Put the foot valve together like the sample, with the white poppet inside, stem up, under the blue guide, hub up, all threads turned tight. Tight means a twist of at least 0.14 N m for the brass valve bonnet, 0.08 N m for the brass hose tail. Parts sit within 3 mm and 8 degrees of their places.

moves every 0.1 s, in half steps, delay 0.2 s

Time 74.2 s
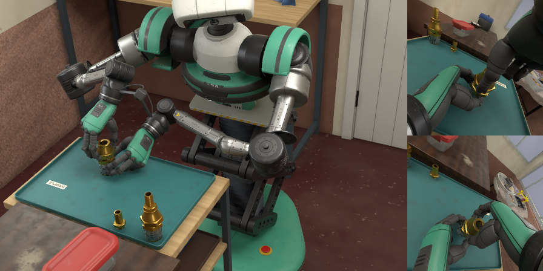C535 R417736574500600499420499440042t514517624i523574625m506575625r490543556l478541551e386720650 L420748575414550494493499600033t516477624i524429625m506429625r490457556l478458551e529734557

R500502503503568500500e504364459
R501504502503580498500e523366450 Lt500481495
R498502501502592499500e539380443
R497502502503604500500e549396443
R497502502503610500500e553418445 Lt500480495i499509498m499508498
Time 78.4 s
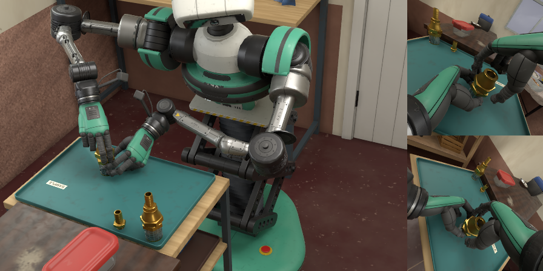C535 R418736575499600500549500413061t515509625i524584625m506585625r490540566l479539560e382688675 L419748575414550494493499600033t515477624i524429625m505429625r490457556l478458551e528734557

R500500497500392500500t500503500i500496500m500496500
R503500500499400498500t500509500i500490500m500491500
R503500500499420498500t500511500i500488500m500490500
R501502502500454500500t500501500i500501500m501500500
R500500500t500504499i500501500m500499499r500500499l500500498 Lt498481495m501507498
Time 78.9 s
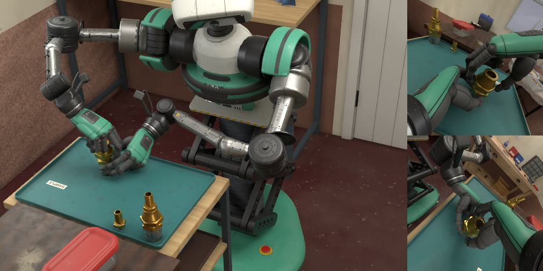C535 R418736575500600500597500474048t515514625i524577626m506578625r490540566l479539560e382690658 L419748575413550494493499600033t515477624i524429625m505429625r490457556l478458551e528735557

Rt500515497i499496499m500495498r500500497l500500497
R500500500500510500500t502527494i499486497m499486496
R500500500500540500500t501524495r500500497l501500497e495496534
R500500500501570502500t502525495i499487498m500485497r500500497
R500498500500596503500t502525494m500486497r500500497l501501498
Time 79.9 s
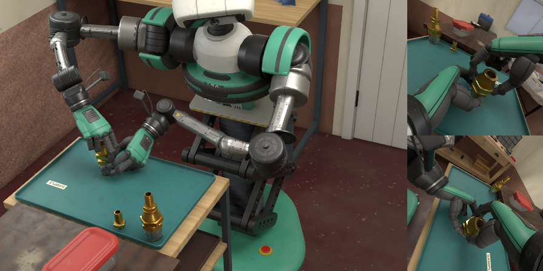C535 R418737575500600500552500414042t515518624i524575625m507576625r491540559l479539553e382689676 L419748575414550495493499600033t515476624i524429625m506428625r490457556l478458551e528734557

R498498501501602502500t502522495i499489498r499501499l500501499e502478483
R498500501502606503500l500501499
R498498501502610503500t502521496m500488497r499501499l500501499e510452427
R501498502502612503500t502520496i499490499r500501499l500501499 Lt500481495
R498498501502614503500
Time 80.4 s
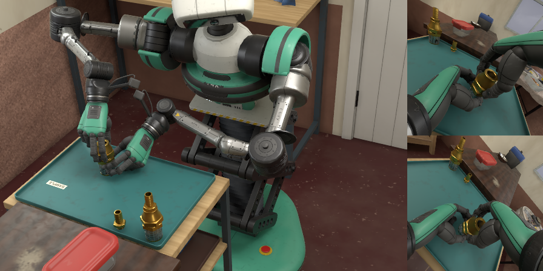C535 R417737575501600500465500406043t515518624i524575625m506576625r490542557l478541552e382684670 L419748576414550495493499600033t515477624i524429625m506428625r490457556l478458551e528734557

R498500501502616503500m499488497r500501499e533454388
R498500501502616503500t501519496
R501498502502614503500t500519496m499489497e547470397
R501500502503614500500i499491498e559454413
R498500501501614502500e567444427
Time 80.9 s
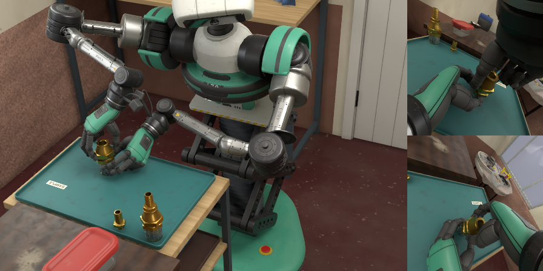C535 R417737575500600499402500479043t517518625i524575626m507576625r490543556l478541551e391674643 L419748576414550494493499600033t515477624i524429625m507428625r490457556l478458551e528734557

R497498502501614502500e568446441
R497498502501614502500e558464451
R498498501501608502500t500522495e555468461
R500500503501596502500e585440466
R497498502500570500500e592432476
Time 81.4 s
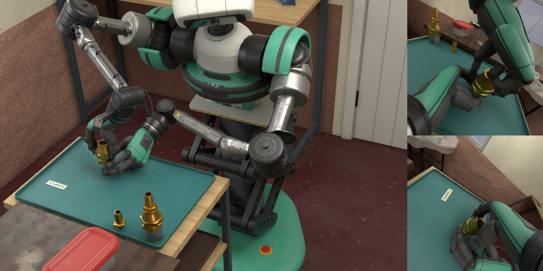C535 R418737575500600500430500571043t516517624i524575625m506575625r490543556l478541551e406663629 L419748576414550495493499600033t515477624i524429624m507429625r490457556l478458551e528734557

R497496502498534501500t501524495i499490499m500488497
Rt502525494i499490498m500488496
hold
R497498502502500499500t503524495
Lt501480495
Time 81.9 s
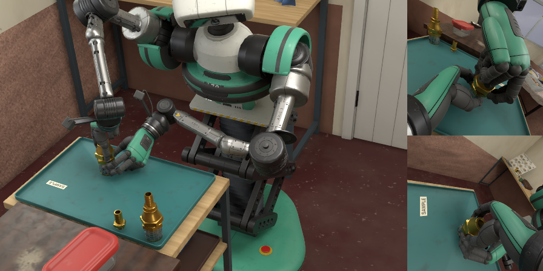C535 R418737575500600499463501593043t514517624i524574625m507575625r490543556l478541551e418654625 L419748576414550495493499600033t515477624i524429625m507429625r490457556l478458551e528734557

hold
Rt501512498i499496499m500494498
R500498503500496500500t500501500i500501500m500500501
R500498503500494500500t500499500m500501500
Rt500499500i500502500m500502500
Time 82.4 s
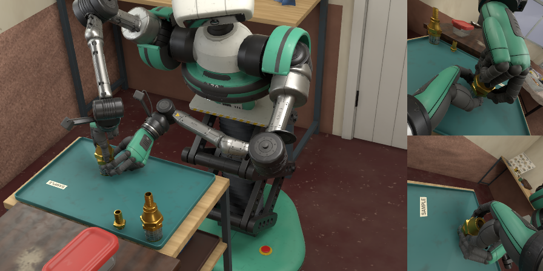C535 R418737575500600499464500593044t514516624i524574625m507575625r490543556l478541551e418654625 L419748576414550494493499600033t516477624i524429625m507429625r490457556l478458551e528734557

Rt500499500i500502500m500503500
Rt500499500i500503500m500503500
R501500502502482499500t500494500i500508500m500508500r500499504l500499503e491504504
R501498502502454499500
R501500502502422499500r500498506l501498506e476496525
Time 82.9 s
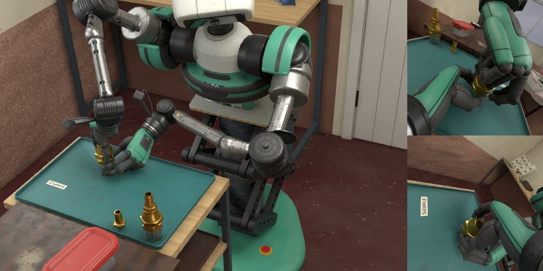C535 R417737575500600500461500592052t514512624i524578625m507579626r490543556l478541551e417654626 L419748575414550494493499600033t516476624i524429625m507428625r490457556l478458551e528734557

R503498500500400500500r500499504l501499503e456504538
R503500500500388500500t500499499r500500504l500500503e433522548
R503502500499386498500t500501500r500500502l500500502e422534559
R503500500500386497500r500500502l501499502e422538569
R503498500500384500500r500500502l501500502e425544579
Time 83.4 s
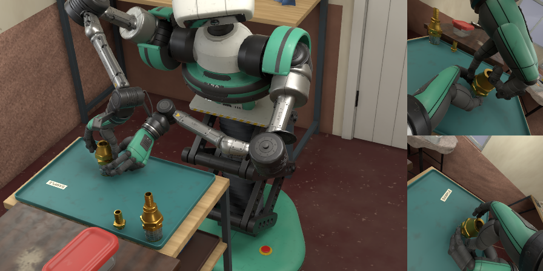C535 R418737575500600500407500538062t515508624i524584625m507585626r490541563l478540557e405657636 L419748575414550494493499600033t516476624i524428625m507428625r490457556l478458551e528734557

R503498500500384500500r500500502e423558591
R501500502499386498500l500500501
R500500500499386498500r500499501e441572607
R500500500499384498500
R498500501499388498500
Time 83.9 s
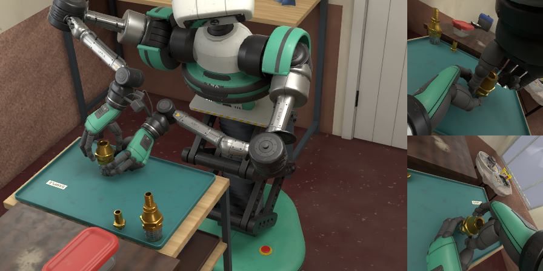C535 R418737575500600500419501441061t515509624i524584625m507585626r490541566l479539560e387671659 L419748575414550494493499600033t516476624i524428625m507428625r490457556l478458551e528734557

R498500501499394498500
R498500501499398498500
R499500498499402498500
R499500498500404497500
R499502498500404497500
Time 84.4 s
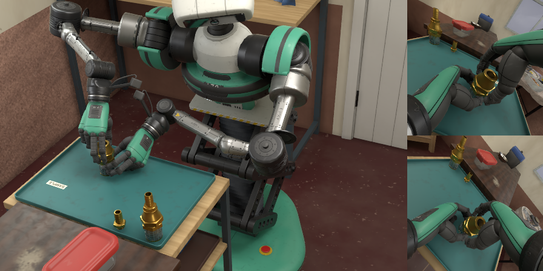C535 R418737575499600500501500400061t515509625i524584625m507585626r490540566l479539560e382685677 L419748575414550494493499600033t516476624i524428625m507428625r490457556l478458551e528734557

R499502498500402497500e494524465 Le500502500
R499500498499396498500
R500500500500390500500m499500500
R502500499500392500500t500505500i500494500m500495500
R502502499502402499500t500511500i500488500m500490500e511496414
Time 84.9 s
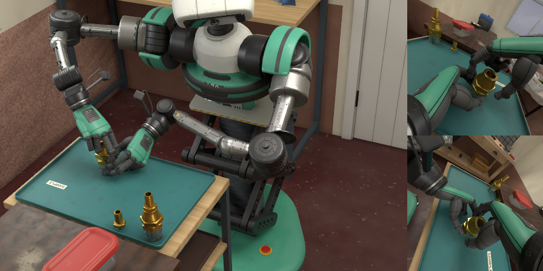C535 R417737575500600500577500437060t515509625i524584625m507584626r490540566l479539560e381690667 L419748575414550494493499600033t516476624i524428625m507428625r490457556l478458551e528734557

R503502500502428499500t500511500i500489500m501497500
R500498500500464500500t500501500i500501500m500500499r500500499
Rt500507499i499500500m500497499r500501498l500500498
Rt501517497i499494499m500492498r500500497l501500497
R501500502501518502500t502522495i499490498m500490497r500500497
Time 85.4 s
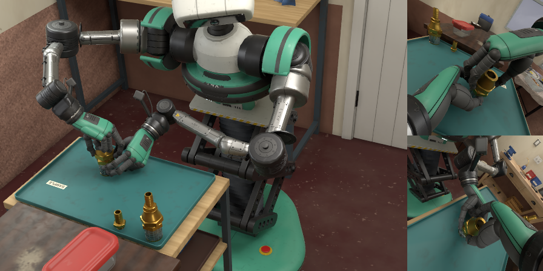C535 R418737575500600500600499493047t515515625i524577625m506578625r490540566l479539560e383689655 L419748575414550494493499600033t516476624i524428625m507428625r490457556l478458551e528734557

R500500500501548502500r500500497l501501497
R501500502498580501500t502525494i499486498m499485497r500500497
R500500503498602501500r500500497l500500498e491500587
R500498503498610501500r500500497l500500498
R498500501500606500500l500500498
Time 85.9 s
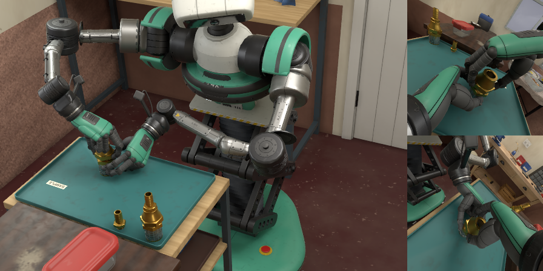C535 R418737575500600500585500447042t515518624i523575625m506576625r490540561l479540555e381690666 L419748575414550494493499600033t516476624i524428625m507428625r490457556l478458551e528734557

R501500502500602500500t502523495i499488498m500486497r500501497l500501498e503494550
R501498502498600501500
R502498503500598503500t502522495i499489498m499488497l500501499
R501500502501600502500t502521496m499488497r499501499l500501499e502478483
R500500500501604502500t502520496i499490498
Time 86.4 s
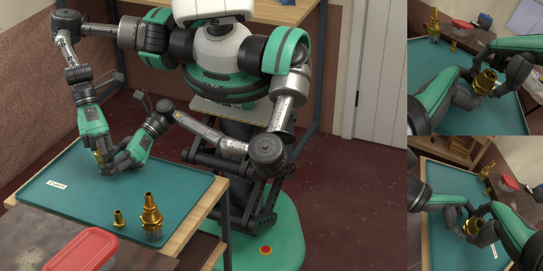C535 R418737575500600500519500402043t515518624i524575625m507576625r490541557l479541552e382689677 L419748576414550495493499600033t516476624i524428625m507428625r490457556l478458551e528734557

R500498500501608502500t502519496r500501499l500501499
R500498503502612503500m500489497r500502499e516446408
R500498503502616503500t501519496
R500498503502618503500
R501500502501618502500e540468387 Lt501481495m499507498
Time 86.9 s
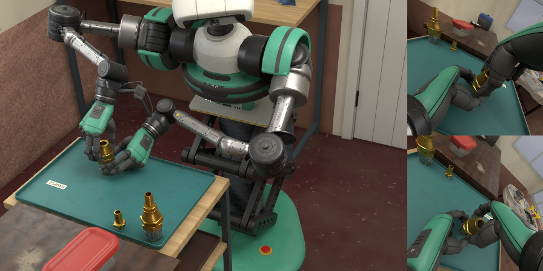C535 R417737575501600499433500426043t516518625i524576625m507576625r490543556l478542551e385678660 L419748576414550495493499600033t516477624i524429625m507429625r490457556l478458551e528734557

R501500502503616500500e552464396
R501500502503616500500e561454409
R500500503503616500500e567452422
R498498501501616502500t499520496m499488497e566452438
R498500501501616502500m499489497e557468449
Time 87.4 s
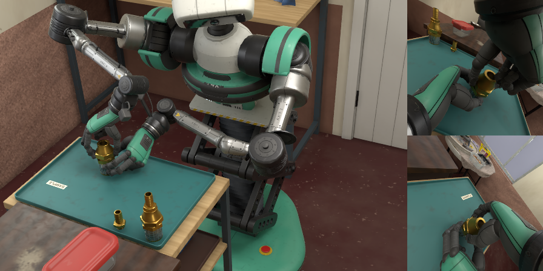C535 R418737575500600499402501519043t517518625i524575625m507576625r490543556l478542551e397668636 L419748576414550494493499600033t515477624i524429624m506429625r490457556l478458551e528734557

R500500503501604502500t500510499i500495500m500495499e554470459
R500500503503586500500t501500500i500501500m500501500e577444469
R498498504500566500500t501500500i500502500m500502500e592430479
R498496501498538501500t500499500i500503500m500502500e563454490
Ri500503500m500503500
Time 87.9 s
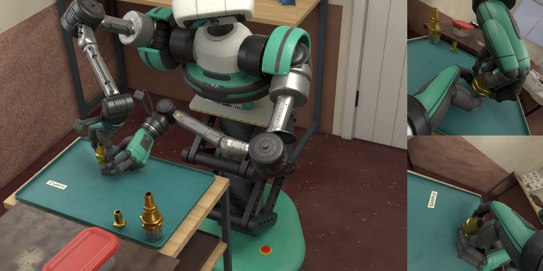C535 R418737575500600500453500588046t516515625i524576625m507576626r490543556l478542551e416656626 L419748576414550494493499600033t516477624i524429624m506429625r490457556l478458551e528734557

R498500501t501499500i500504500m500504500
Rt501498500i500502500m500503500
Rm500501500
Rt501498499i500501500m500501500
R500500500502476499500t500495499i500505500m500504500r500500503l500499501e488502507
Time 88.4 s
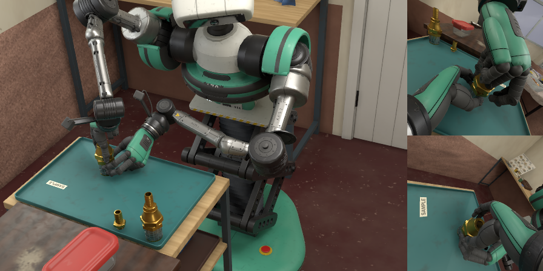C535 R418737575500600500463500593053t516512625i524580625m507581626r490543556l478542551e418654625 L419748575414550494493499600033t516477624i524429625m506429625r490457556l478458551e528734557

R500500500500444497500t499497500r500498506l501498505
R501500502500414497500r500496505l500498504e468498531
R504500502500394500500t498499500r500498505l501499505e447510543
R503500500500384500500r500501503l501499504e430524553
R502498499500384500500t498500500m499500500r500501503l501499504e424530562
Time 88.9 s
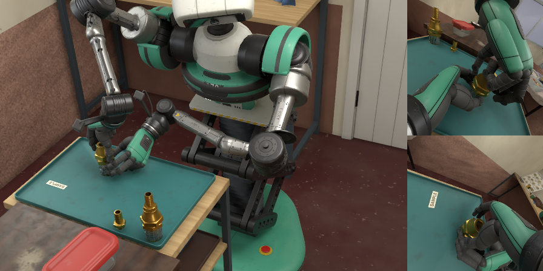C535 R418737575500600500421500561061t516509624i524585625m507585626r490540562l478540556e412655631 L419748575414550494493499600033t516477624i524429625m506429625r490457556l478458551e528734557

R503500500499384498500r500500502l500500502e419546571
R503500500499384498500l500500501e420552583
R501500502500384500500r500499501e425560594
R501500502500384500500t501500500
R503500500499384498500
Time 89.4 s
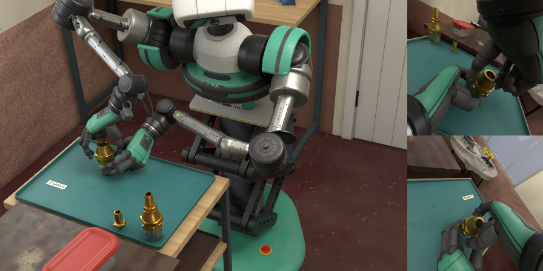C535 R418737575500600500404500473061t514509624i524585625m506585626r490541565l479539559e392666650 L419748575414550494493499600033t516477624i524429625m506429625r490457556l478458551e529734557

R501500502499384498500e459576609
R500500503499388498500
R498502501499394498500t499499500
R499500498499398498500
R499500498500404497500
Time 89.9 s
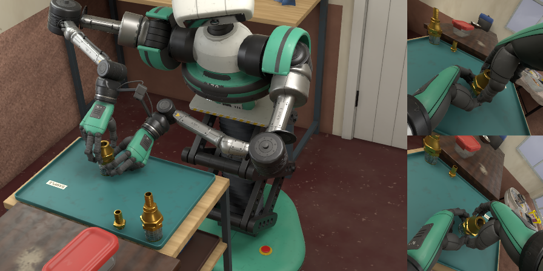C535 R418737575500600500471500404061t516509624i524585625m506585626r490540566l479539559e383682674 L419748575414550494493499600033t516477624i524429625m506429625r490457556l478458551e529734557

R499500498500406497500
R499502498500404497500
R499502498499400498500e494524459 Le500502500
R499500498500394500500
R500502500502388499500i500499500m501499500
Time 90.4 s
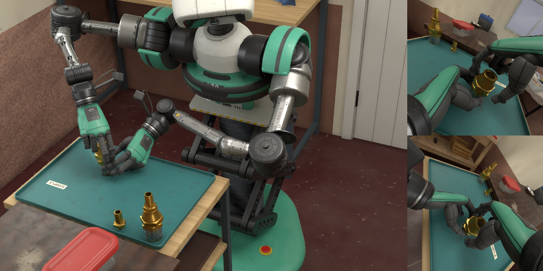C535 R417737575500600500554500416061t515509624i524584625m506585626r490540566l479539559e382688674 L419748575414550494493499600033t516477624i524429625m506429625r490457556l478458551e529734557

R502500499502392499500t500506500i500493500m501495500
R504502499502402499500t500512500i500488500m501490500e512498416
R503500500500432500500t500512500i500490500m500501500
R500498500500468500500t500504500i500495500
Rt499504499m500496499
